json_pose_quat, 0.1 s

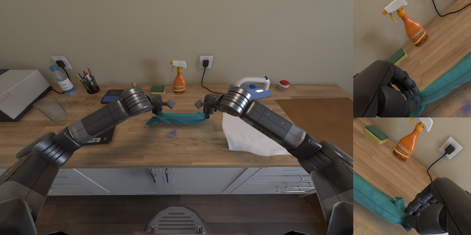R 498 -139 1039, 13 6 -99, 99 11 13, 0, tips 14 40 125, 20 53 126, 3 51 126, -13 47 122, -28 49 109. L 497 82 1039, 13 -6 -99, -99 11 -13, 0, tips 17 -43 122, 21 -57 125, 4 -56 124, -12 -53 122, -28 -54 109. Base. Head 0 48. Camera 71 -1 1480, 67 0 -74, 0 -100 0
{"right": {"position": [0.498, -0.139, 1.039], "rotation": [0.029, 0.665, 0.743, 0.063], "gripper": 0.000, "thumb": [0.014, 0.040, 0.125], "index": [0.020, 0.053, 0.126], "middle": [0.003, 0.051, 0.126], "ring": [-0.013, 0.047, 0.122], "little": [-0.028, 0.049, 0.109]}, "left": {"position": [0.497, 0.082, 1.039], "rotation": [0.027, -0.666, 0.743, -0.064], "gripper": 0.000, "thumb": [0.017, -0.043, 0.122], "index": [0.021, -0.057, 0.125], "middle": [0.004, -0.056, 0.124], "ring": [-0.012, -0.053, 0.122], "little": [-0.028, -0.054, 0.109]}, "base": [0.000, 0.000, 0.000], "head": [-0.001, 0.836]}

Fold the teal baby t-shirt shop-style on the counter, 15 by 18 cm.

{"right": {"position": [0.499, -0.139, 1.041], "rotation": [0.029, 0.665, 0.743, 0.066], "thumb": [0.017, 0.065, 0.115], "index": [0.019, 0.038, 0.120], "middle": [0.005, 0.045, 0.123], "little": [-0.027, 0.049, 0.109]}, "left": {"position": [0.498, 0.082, 1.041], "rotation": [0.027, -0.665, 0.743, -0.067], "thumb": [0.017, -0.056, 0.116], "index": [0.021, -0.048, 0.121], "middle": [0.004, -0.053, 0.123], "ring": [-0.012, -0.052, 0.122]}, "head": [-0.004, 0.834]}
